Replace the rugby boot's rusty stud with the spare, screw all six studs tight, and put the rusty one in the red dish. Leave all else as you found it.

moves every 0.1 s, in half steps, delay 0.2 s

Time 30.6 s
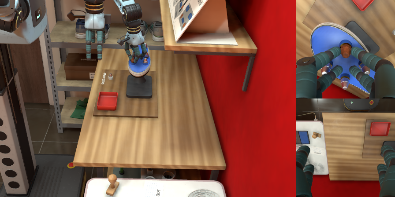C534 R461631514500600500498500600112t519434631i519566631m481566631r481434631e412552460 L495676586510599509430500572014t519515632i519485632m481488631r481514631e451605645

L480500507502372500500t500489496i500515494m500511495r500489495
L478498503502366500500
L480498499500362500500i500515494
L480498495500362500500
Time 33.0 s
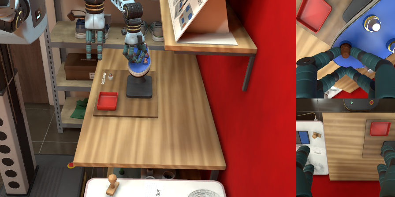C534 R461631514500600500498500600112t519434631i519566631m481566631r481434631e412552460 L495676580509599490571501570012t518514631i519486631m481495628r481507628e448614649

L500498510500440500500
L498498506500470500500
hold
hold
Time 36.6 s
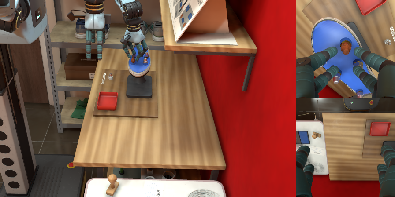C534 R461631514500600500498500600112t519434631i519566631m481566631r481434631e412552460 L495674586508599511421500561025t518521631i519479631m481480631r481521631e451606645

L498502500
hold
hold
hold
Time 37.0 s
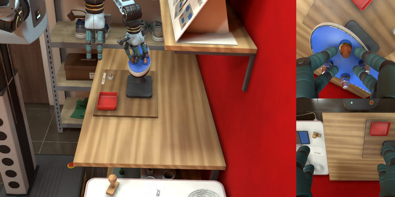C534 R461631514500600500498500600112t519434631i519566631m481566631r481434631e412552460 L495676586510599509433500574025t518521631i519479631m481480631r481521631e451606645

Lt500496500i500506500m500504500r500494500
L498498502498500498500
Lt500496501i500506500r500494500
L498500502498496498500t500496501i500506500m500504501r500494500
L494500504500476500500t500495500m500504501r500496500
L492500506500450500500t500499499i500501499m500505500
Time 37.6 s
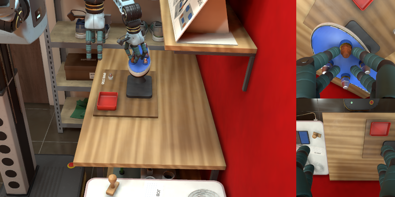C534 R461631514500600500498500600112t519434631i519566631m481566631r481434631e412552460 L495676586511599509433501574016t518517631i519484631m481483631r481516631e451606646

L488500507500414500500t500495498i500507497m500504498r500495498
L484500509500384500500t500492497i500513495m500508496r500490496e503502488
L480498507500366500500t500489496i500517493m500511494r500487494
L478498503500358500500
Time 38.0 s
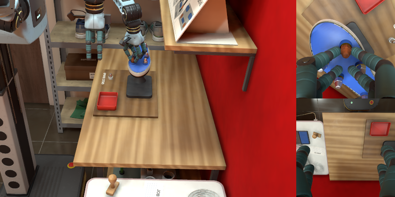C534 R461631514500600500498500600112t519434631i519566631m481566631r481434631e412552460 L494676587508599511416501554014t518515631i519485631m481488631r481511631e451607645

L478498497500356500500
L478498493500356500500
L482498491500356500500
L483498487500354500500
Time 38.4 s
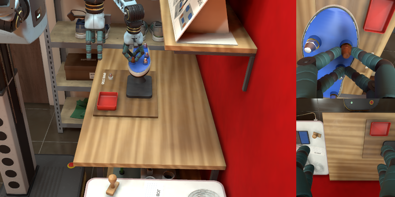C534 R461631514500600500498500600112t519434631i519566631m481566631r481434631e412551460 L491676587497599513403501475012t518514631i519487631m481493628r481505628e451608643

L487498483500354500500
L491498482500354500500
L497498480500356500500
L499498480500356500500
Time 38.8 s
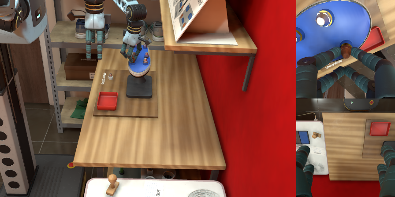C534 R461631514500600500498500600112t519434631i519566631m481566631r481434631e412551460 L488676585488599506457501410012t518514631i519486631m481493628r481505628e451611643

L505498482500356500500
L509498484500356500500
L511498485500356500500
L515498489500356500500
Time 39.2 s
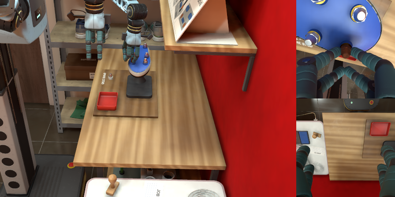C534 R461631514500600500498500600112t519434631i519566631m481566631r481434631e412551460 L488676581487599495541501409012t518514631i519486631m481493628r481505628e450613645

L518498493500356500500
L518498497500354500500e496500510
L518498503500354498500e496500510
L518498507500356498500e498500506
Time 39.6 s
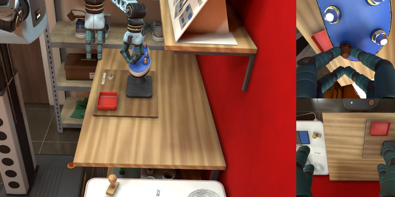C534 R461631514500600500498500600112t519434631i519566631m481566631r481434631e412551460 L491676579495599488596501472012t518514631i519486631m481493628r481505628e449615647

L517498511500356500500e498502504
L515498513500356500500
L511498517500356500500
L507498520500358500500
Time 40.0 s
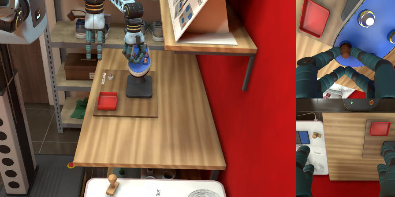C534 R461631514500600500498500600112t519434631i519566631m481566631r481434631e412552460 L495676579507599489583501555012t518514631i519486631m481493628r481505628e448615649

L503498518500376498500
L501498516500400498500
L498498510500438500500
hold
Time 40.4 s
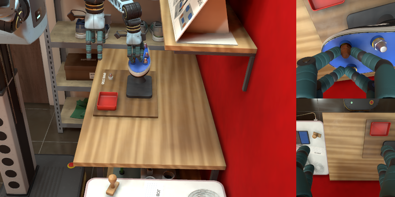C534 R461631514500600500498500600112t519434631i519566631m481566631r481434631e412552460 L496676582513599497515501599012t518514631i519486631m481493628r481505628e448616648

hold
L498498502500498500500
hold
hold
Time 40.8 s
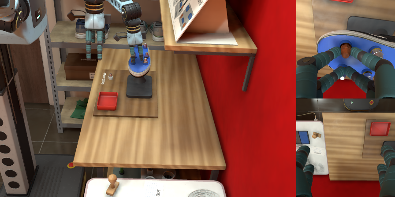C534 R461631514500600500498500600112t519434631i519566631m481566631r481434631e412552460 L497676583513599501488501599012t518514631i519486631m481493628r481505628e448617648

L498490498500528500500t500495498i500508497m500503499r500497498
L498484492500558500500t500501500i500501500m500499500r500499500
L495484488500596500500t500502500i500498500m500498500r500502500
L491488484500622500500t500504500i500496500m500496500r500504500
L487494485500638500500t500506500i500493500m500493501r500511501
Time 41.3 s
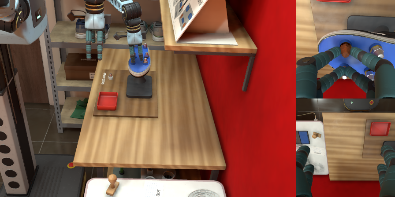C534 R461631514500600500498500600112t519434631i519566631m481566631r481434631e412552460 L497675583513599499502501600013t518514631i519485632m481492628r481505628e448616648

L485496485500644500500i500495500m500492502r500512502
L483498489500646500500m500493502r500510502
L482498493498646500500m500495502r500506502
L478500497498646500500m500496501r500504501
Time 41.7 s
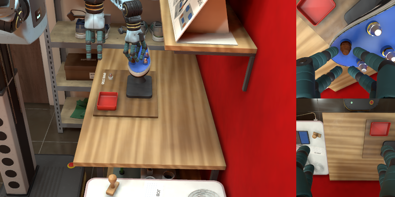C534 R461631514500600500498500600112t519434631i519566631m481566631r481434631e412552460 L495673580509599490571500570024t518520631i519480632m481485629r481514629e448614649

L478500499498642500500
L480508503500624498500
L484514505500600498500
L490512504500562500500
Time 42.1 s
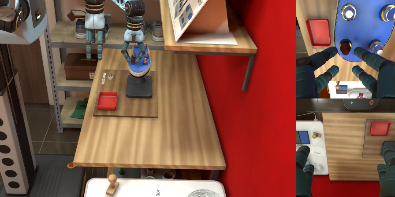C534 R461631514500600500498500600112t519434631i519566631m481566631r481434631e412552460 L492674579498599487600501491026t518521631i519479632m481480631r481520631e448614648

L494506502500530500500
hold
hold
hold
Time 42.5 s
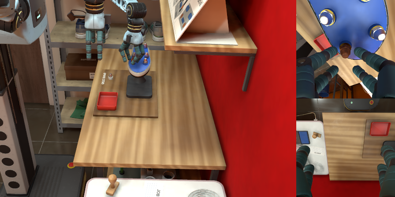C534 R461631514500600500498500600112t519434631i519566631m481566631r481434631e412552460 L490675579492599489586501448026t518521631i519479632m481480631r481520631e449614647

L496500500t500495500i500507499m500505500r500495500
hold
Lt500495500r500495500
L496500502500496500500t500495500i500505500m500505500r500495500
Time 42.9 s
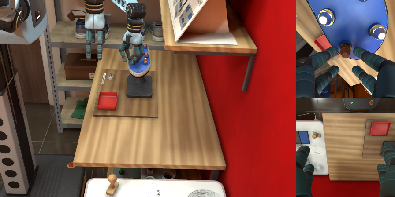C534 R461631514500600500498500600112t519434631i519566631m481566631r481434631e412552460 L490676579493599489585500447020t518518631i519482631m481482631r481518631e449614647

L500498500500476500500t500495500i500499500r500495500e500494502
L504498498500452500500t500497498i500505498m500504498r500496498
L508500498500420500500t500494497i500510496m500508497r500492497
L512500499500394498500t500491496i500516494m500511495r500488495
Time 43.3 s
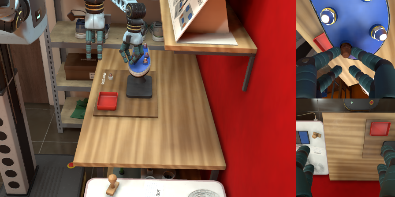C534 R461631514500600500498500600112t519434631i519566631m481566631r481434631e412552460 L490676579493599488589501454014t518515632i519484631m481487631r481513631e449614647

L514498501500380498500i500515494r500491496
L514498503500374498500t501490496i500515494m500507497r500493496
L514498507498372500500r500494497
L513496511498372500500
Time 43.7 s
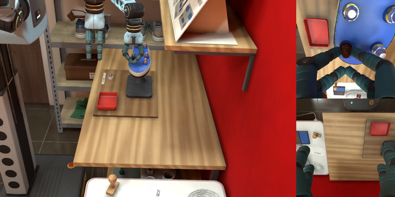C534 R461631514500600500498500600112t519434631i519566631m481566631r481434631e412552460 L493676578502599487599500514012t518514631i519486631m481493628r481506628e448614648

L511496513500372500500
L509496516500374500500
L505496516500388500500
L503496514500406500500
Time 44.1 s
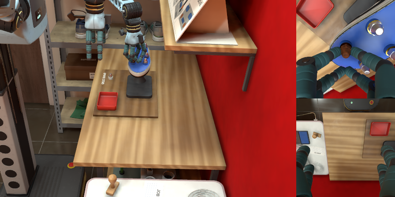C534 R461631514500600500498500600112t519434631i519566631m481566631r481434631e412552460 L496675580511599492561500579011t519514631i519486631m481493628r481506628e448615649

L498496508500440500500
hold
L498498502
hold
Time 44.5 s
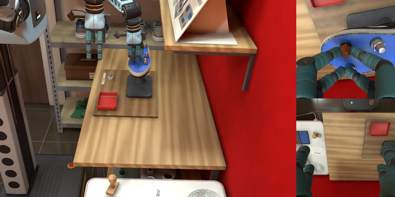C534 R461631514500600500498500600112t519434631i519566631m481566631r481434631e412552460 L496675582513599498515500599011t519514630i519486631m481493628r481506628e448616648

hold
hold
L496484500
L494470500
L480458497500504500500
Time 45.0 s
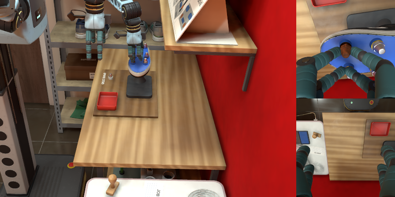C534 R461631514500600500498500600112t519434631i519566631m481566631r481434631e412552460 L496675582513599498513500599011t519514630i519486631m481493628r481506628e448616648

L461456490500510500500
L431468481500518500500e497484516
L405482477500522500500
L388498471500526500500
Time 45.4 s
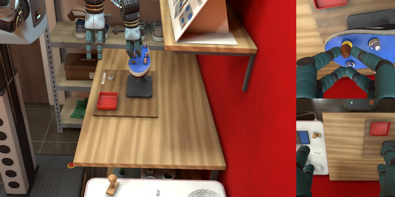C534 R461631514500600500498500600112t519434631i519566631m481566631r481434631e412552460 L492668581513599498517500599011t519514630i519486631m481493628r481506628e448613650

L384512472500526502500
L393536473500528502500
L409562476500528502500
L433588481500526502500t499491497i501515494
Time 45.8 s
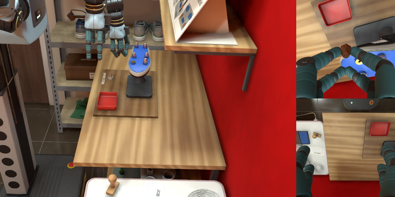C534 R461631514500600500498500600112t519434631i519566631m481566631r481434631e412552460 L477668576514599496530500596011t519514630i519486631m481493628r481506628e447614652

L457602488498526502500i501515494
L476612493498526500500i502515494
L488614497498528500500i502515494
L492610498500528500500i502515494e489536488
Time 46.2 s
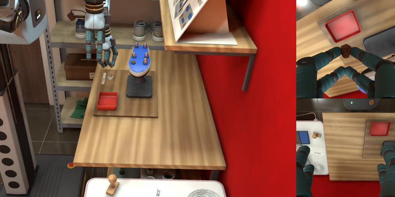C534 R461631514500600500498500600112t519434631i519566631m481566631r481434631e412552460 L464681572512599494544500590011t518514631i519486631m481493628r481506628e445620651

L494602500500526500500i502515494e491530486
L496586500498522498500i502515494
L496568500498518498500i502515494
L498542500500512498500i501515494
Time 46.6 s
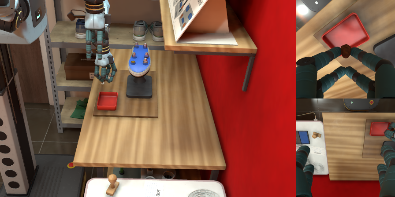C534 R461631514500600500498500600112t519434631i519566631m481566631r481434631e412552460 L463700572510599492558500581011t518514631i519486631m481493628r481506628e444627649

L498520500500506500500i501515494
Li501515494
Li501515494
Li501515494
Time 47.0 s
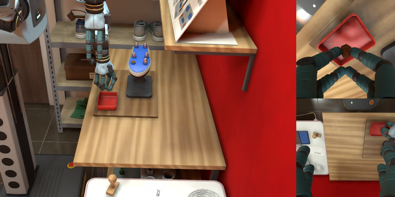C534 R461631514500600500498500600112t519434631i519566631m481566631r481434631e412552460 L463709571510599491565500576011t518514631i519486631m481493628r481506628e443630647

Li501515494
L498506502i501515494
L500522500i501515494
L500542500i501515494
L500560498i501515494
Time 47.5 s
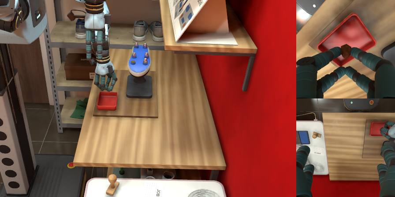C534 R461631514500600500498500600112t519434631i519566631m481566631r481434631e412552460 L463710571510599491565500576011t518514631i519486631m481493628r481506628e442631647

L500566498i501515494
L500560500i501515494
L498544500i501515494
L496530500i501515494
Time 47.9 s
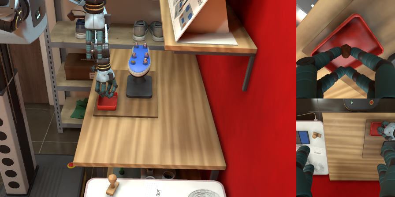C534 R461631514500600500498500600112t519434631i519566631m481566631r481434631e412552460 L463720571510599491565500576011t518514631i519486631m481493628r481506628e441635644

L498516502i501515494
hold
hold
hold
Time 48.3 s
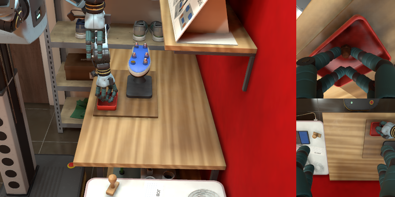C534 R461631514500600500498500600112t519434631i519566631m481566631r481434631e412552460 L463726571510599491565500576011t518514631i519486631m481493628r481506628e440638643

Lt500493498i501511496m500504498r500496498
Lt500498499i500504498m500501499r500499499
Lt500501500i500499500m500499500r500501500
Lt500503500i500497500m500497500r500503500
Lt500505500i500495500m500495500r500505500
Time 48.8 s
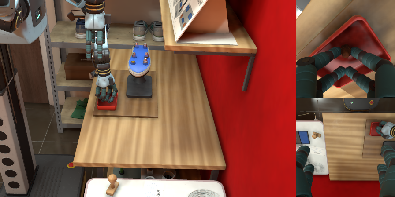C534 R461631514500600500498500600112t519434631i519566631m481566631r481434631e412552460 L463726571510599491565500576013t518515631i519485631m481493628r481506628e440638643

Lt500507500i500493500m500490502r500510502
Lt500504500i500495500m500490502r500511502
Lm500492502r500509502
L498498500m500495501
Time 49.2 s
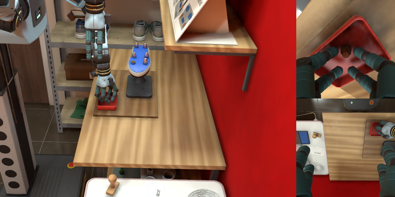C534 R461631514500600500498500600112t519434631i519566631m481566631r481434631e412552460 L463726571510599491565500576025t518521631i519480631m481486629r481513629e440638643

L498488500m500497501r500503501
L498474500m500498501r500502501
L498452502e513476513
L498436508e513466523
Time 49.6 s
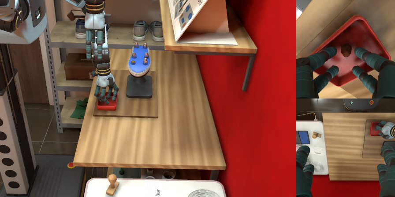C534 R461631514500600500498500600112t519434631i519566631m481566631r481434631e412552460 L463725571510599491565500576027t518522631i519478631m481480630r481520631e440638643

L500436538500504500500
L500446574500510500500
L501466606500516500500
L500484622500520500500
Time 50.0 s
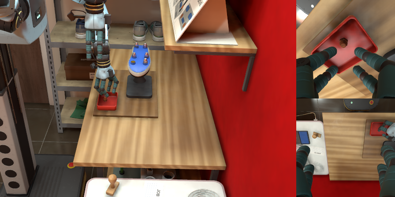C534 R461631514500600500498500600112t519434631i519566631m481566631r481434631e412552460 L463715574510599491566500575027t518522631i519478631m481479631r481521631e441633647

L500494628500522500500e452456592
L500500630500522500500e448454587
L500500630500522500500
L500500628502522502500
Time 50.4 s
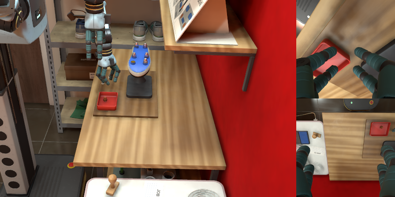C534 R461631515500600500498500600112t519434631i519566631m481566631r481434631e412552460 L463712595510599489574500567027t518522631i519478631m481479631r481521631e435626664

L500502618502522500500
L499510604502522500500
L498520578500520500500
L499526552500516500500
